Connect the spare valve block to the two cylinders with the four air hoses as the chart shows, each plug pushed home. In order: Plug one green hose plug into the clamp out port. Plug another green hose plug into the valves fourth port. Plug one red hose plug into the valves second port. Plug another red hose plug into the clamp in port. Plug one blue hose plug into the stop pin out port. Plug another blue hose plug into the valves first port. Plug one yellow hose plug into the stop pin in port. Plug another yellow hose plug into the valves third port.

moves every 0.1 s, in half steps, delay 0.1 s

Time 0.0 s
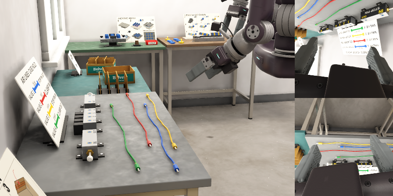C516 R593552692469595491538503407094e625446653 L536564533437562546434489425094e584462517

hold
B503498503
B511492510
R499500503 B522484520
B533477529
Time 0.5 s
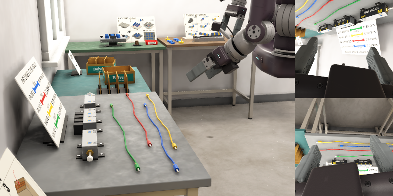C516 R590551693469595491540504408094e622446655 L536564532436562545436489424094e583462518

L489500511 B542472537
B548468542
B553465547
B554465548
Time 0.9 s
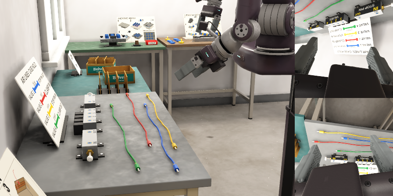C516 R561552703471595487550503413094e601446667 L525564537431562538445489417094e576462527

B552466546
B547469542
B540473536
B531479528
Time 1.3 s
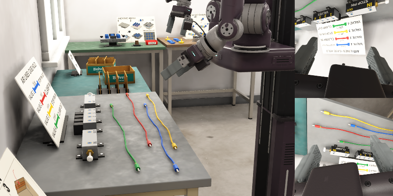C516 R528552709473595483561503421094e572446678 L514564540427562528456489411094e566462536

B520486518
B509493508
hold
hold
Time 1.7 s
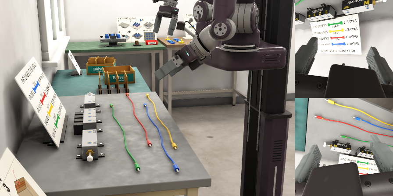C516 R516552710474595482564503423094e559446682 L510565541426562525460489409094e561462540

hold
L496500501
hold
hold
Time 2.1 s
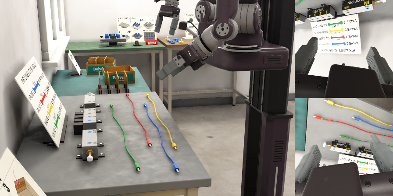C516 R517552710474595482564503423094e559446682 L511564540426562525460489409094e561462540

hold
hold
R489508487500488494497 L498508494495512491497
R473518476499474487500 L490516491487524484494
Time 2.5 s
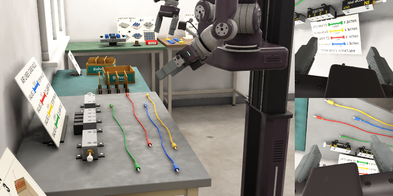C516 R517552710474595482565503424094e559446682 L511565540426563526459489409093e561462540

R463522471501468485496 L485522489486530480500
R461522472502468484493 L484522487483528479497
R461524472502466484500 L485522484481526479500
R463524471504466483497 L487522484481526479497
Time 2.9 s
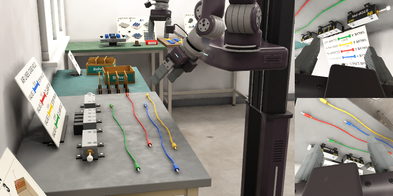C516 R509557704491597479580495441084e551448686 L508569538443576532440487421085e556462540

R463524471507468484500 L489522483479526480500
R461526470509468486496 L486524482479526480496
R458528469510468487500 L485526478478526481500
R456530470513468489495 L482526477476524482496
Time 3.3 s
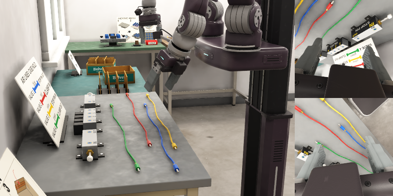C516 R501562698508598484591487462077e538452687 L505575534461587529424488436078e549463541

R456532470515468490500 L482528477476522482500
R454534471518468491496 L482530477476522482495
R452534469519470493500 L482532475474524482500
R450536470519472495496 L480532476474524482495
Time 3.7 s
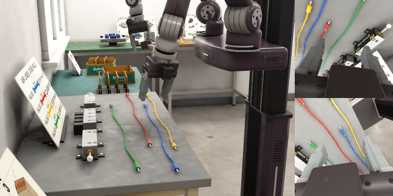C516 R491569691518598499597482482068e524458683 L500582529479596519413490453069e540466542

R450538470520472496500 L479536474475524484500
R453536473518468497500 L480536476475528486500
R472522483504444494500 L490524485480556493500
R492506495489418489500 L499506496487586501500
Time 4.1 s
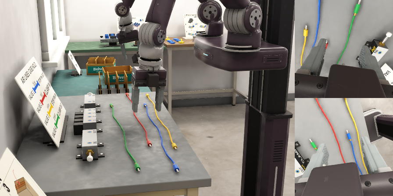C516 R481577685520597517598479503064e513466675 L496589523492600504404493474064e531472543

R503498503481406484500 L505498502491602504500
R506498504480402482500 L507496502493606503500
R503500501480402482500 L503498501493604503500
R500500500480402482500 L500498500493602503500
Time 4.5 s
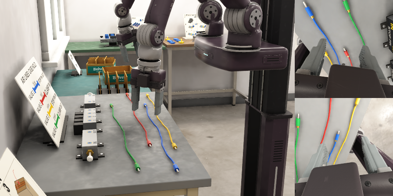C516 R481577685519596518570474567064e511467674 L496589523493600503412492547064e530473543

R500498500480402482500 L500498500493606503500
R501498502482402481500 L503498501493606503500
R503498501483402483500 L505498502493604503500
R503498501480400482500 L503498501493604503500
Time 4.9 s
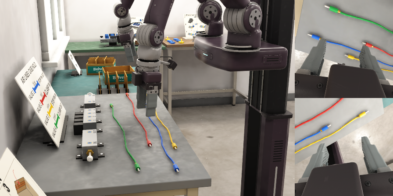C516 R480578685520596518504481598064e511467673 L496590523493600503470495595064e530474543

R503498501480402482500 L503498501493604503500
R503500501480402482500 L503498501493606503500
R503500501482402481500 L503498501493604503500
R503498501482402481500 L499500498492598501495
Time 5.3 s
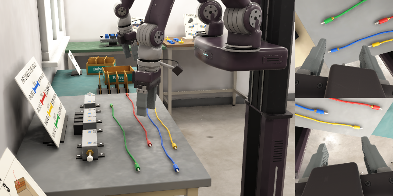C516 R480578685519597517435499576064e511467674 L496590523493600503546501589064e531474543

R503498501481404484500 L495516491487570494500
R497502499483408483495 L487532484482540488500
R476520488500432489500 L481540479477524485500
R454540475516458498500 L481540478475520484500
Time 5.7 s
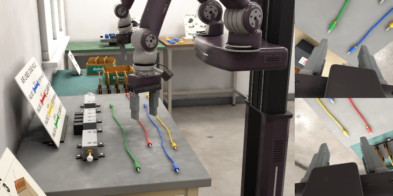C516 R480578685519596519403516518059e511467673 L494594521499600496580503560059e527477544

R439554466525470503500 L483540479475518484500
R434560463529474508500 L488540479475518484500
R437568464530476512500 L491538482473518485500
R440574467529476514500 L492536484473518485500
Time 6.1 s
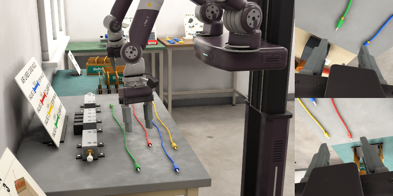C516 R467590678511591540401513499059e502479663 L490603516509597478588502547059e519487546

R446578472525478516500 L493536488471518486500
R455578477522480517500 L493534488472518487500
R468572484517482517500 L496532491470518490500
R479564489514486514500 L496532491470518490500
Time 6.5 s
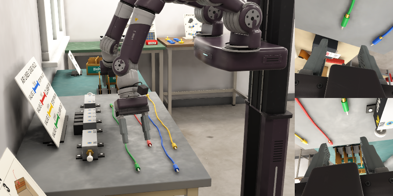C516 R456606672496583556401505485059e495498651 L489611513515589458594500534059e513498550

R488550496511490511500 L497528493471516492500e475552525
R493538498509492507500 L500524496474516495500e478544521
R498522501 L501516497484510498500
R503508501501498504500 L501504502494504500500
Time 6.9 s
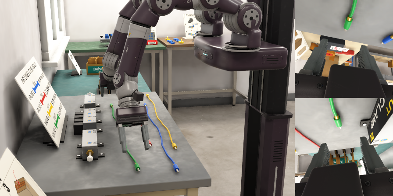C516 R453617671487578562402501478059e493510647 L488617511514579440597499523059e508508555

R503500501 L501498502
R503498501
hold
hold
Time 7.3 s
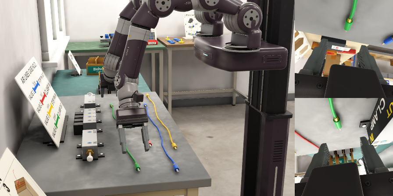C516 R453617671486577562403500478059e493511646 L488617511514578439598500522059e508509556

L503496501
R503498503
hold
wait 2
R504516505500502500470 L503516503500500500470
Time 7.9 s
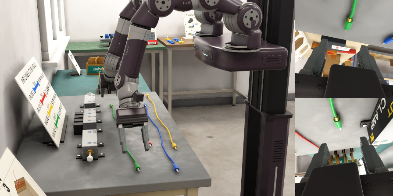C516 R453617671486577562403500478059e493511646 L488617511514578439598500522059e508509556

R508534510 L506534504
R511546511 L506544504
R507548508 L503544503
R504542505 L503538503
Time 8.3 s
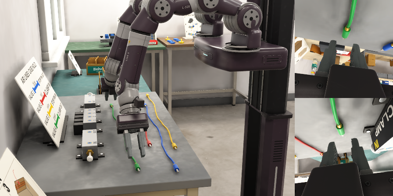C516 R454623673487577562402501479029e492517647 L488623511514578439598500522029e507514556

R503528503 L503526503
R503514501 L503514503
R503504501498502501500
hold
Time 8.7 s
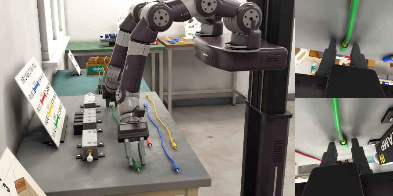C516 R455630673487577562402501479029e492523647 L489630512514578439598500522029e506521556

R503498501500500500471 L503498501500500500471
hold
hold
hold
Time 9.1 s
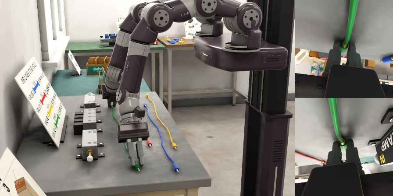C516 R455630673487577562402500479012e492523647 L489630512514578439598500522013e506521556

hold
hold
R500474500493502503500 L498474507504496505500
R499452498485506506500 L495452510509492512500
R498442501478512509500 L493440516515486518500
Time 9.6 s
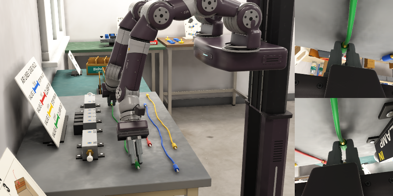C516 R454627673486579559402498480012e492521647 L488626512513580441597502524012e506519556

R498444501472514511500 L491442516519482522500
R496450500468516512500 L488448513520478524500
R495458498468516512500 L487458511521478526500
R494464500468516512500 L485464512521478526500
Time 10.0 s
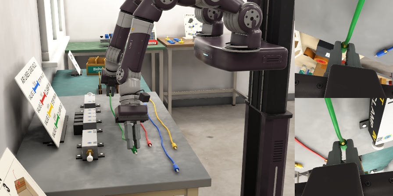C516 R453616673485589544401487492012e493505653 L486615515506588453592514537012e510504554

R496468500468518512500 L487468511521478526500
R494470500469518514500 L487470511521478526500
R496472500469518514500 L487472511521478526500
R496474500469518514500 L485472512521478526500
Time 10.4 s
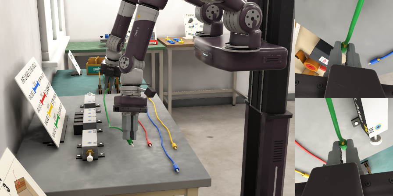C516 R452610672480595525403477509012e495494661 L482609517495594466581524554012e515494551

R496474500469518514500 L486474514519476527500
R496476500471518513500 L488476513518476525500
R496478500471520513500 L487478516518478525500
R496480500471520513500 L488480518518478525500
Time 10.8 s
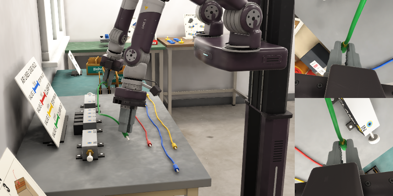C516 R450605672472596508408471528012e498488668 L479604520481596477565529570012e519488548

R496482500470520516500 L488480518519476527500
R497484499470520516500e513494527 L486482520520476524500
R499484496471520513500e510496526 L486484525520476524500
R498486494471520513500e507500523 L484486532519478522500e504498499
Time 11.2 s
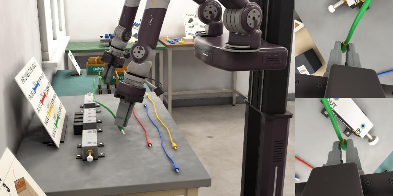C516 R448601671462592492417470548012e500485674 L475600524467593486546529584012e522485547

R495488493469520514500 L481486544518480523500
R494488490469520514500 L475486568519486522500
R496490489470520512500 L473488590519490521500
R496490484475518512500 L470492606517496517500
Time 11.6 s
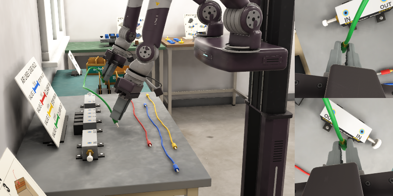C516 R447598669451585480429475566012e501485678 L470598535453588493529523593012e523484550

R495492482476514511500 L469494613517502515500
R495494482479512508500 L470496617516508513500
R497498482483510507500 L472496616513510512500
R496496480485508506500 L475496617511512511500
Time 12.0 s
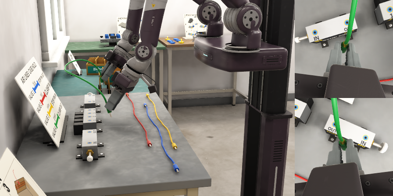C516 R446597666443578472438482576012e501487680 L463597558445583502528516595012e520484561

R497496482485506506500 L475498617510514509500
R497498482487506505500 L474498615511514511500
R496500480487506505500 L472500616509512512500
R494500479487506505500 L472502616510510513500
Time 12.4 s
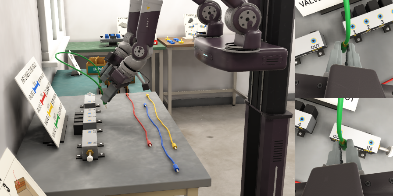C516 R444597662439572468443488581012e500489679 L457596582439578512535512593012e517486574

R492500479488506507500 L470502615511510513500
R488502479488508507500 L464502613514508514500
R484506481487508505500 L460506608515504516500
R475512480485508506500 L455512593517498515500
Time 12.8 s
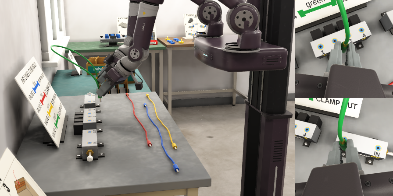C516 R442598658434567465448493585012e499492677 L449597606433571521538508592012e515491588

R467518481486510508500 L452518576517492515500
R466530483488510507500 L457530555515490511500
R472538489491508505500 L468540534512490508500
R483538494 L481540518508494503500
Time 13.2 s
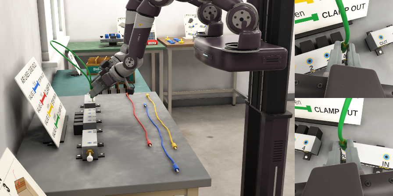C516 R435604654429560463453500589012e495500675 L439603620426562524532501595012e512503598

R494532496500502500500 L493534509503496501500
R501518497 L501520502
hold
R504498499500500500500
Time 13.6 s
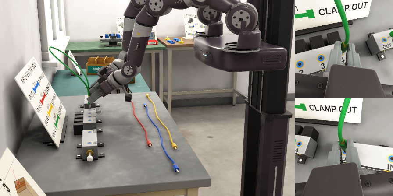C516 R433610654429560464455501589012e493508674 L437609622424561523529500596012e510511600

hold
hold
hold
R501498497 L501498497
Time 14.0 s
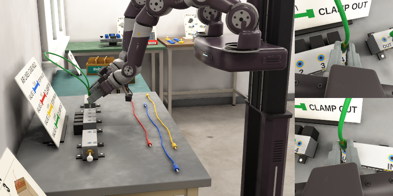C516 R433610654429560463455501589012e493508674 L437609622424561523529500596012e510511600

hold
R503496497 L503498497
R503496497
hold
hold
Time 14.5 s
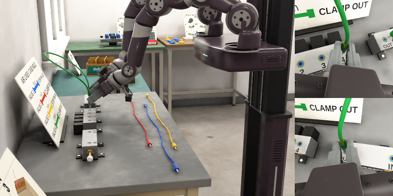C516 R433610653429560463455501589012e493508674 L437609622424561523529500596012e510511600

hold
R502498499
hold
hold
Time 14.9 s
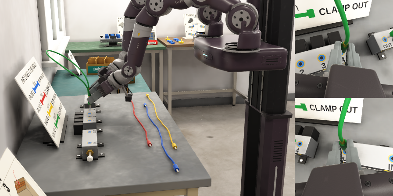C516 R433610653429560463455501589012e493508674 L437609622424561523529500596012e510511600

hold
hold
hold
hold
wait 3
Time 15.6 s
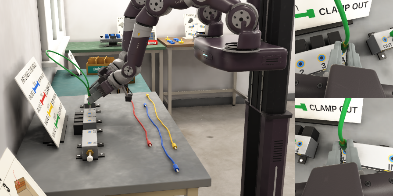C516 R433610653429560463455501589012e493508674 L437609622424561523529500596012e510511600

hold
hold
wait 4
R503502497499500503500 L501500497501502504500
R503506497 L499504496502502506500
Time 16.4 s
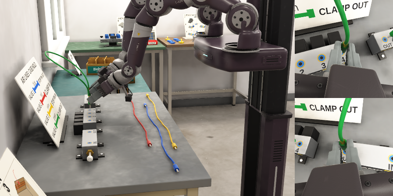C516 R433610653429560463455501589012e493508674 L437609622424561523529500596012e510511600

R504508499499500503500 L499506496
R504508499 L501506497
R504508499 L502506499
R504510499 L502508499
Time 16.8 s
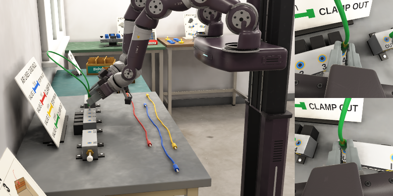C516 R433612653428558463455501589012e492511674 L436611621423559524530500595012e509514599

R504510499 L502510499
R501508497 L504510499
hold
R504504499 L504504499500500500500
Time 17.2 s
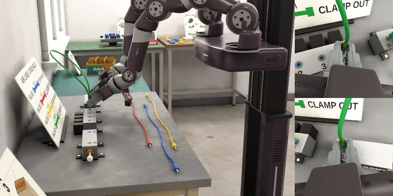C516 R433614653427558463455501589012e492513674 L436612621423558524530500595012e509516599

hold
hold
hold
hold
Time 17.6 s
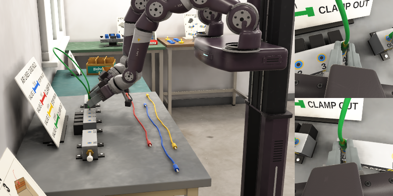C516 R433614653427558463455501589012e492513674 L436613621422558525530500595012e509516599

hold
R504510499 L504512499
R504518499 L504522499
R504526499 L506528498
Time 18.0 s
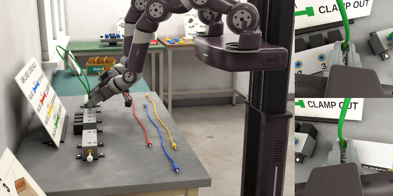C516 R433615653427558463455501589012e492514674 L436613621422558525530500595012e509517599

R504526499 L507528497
R506528500 L509530496
R506528500 L509530496
hold
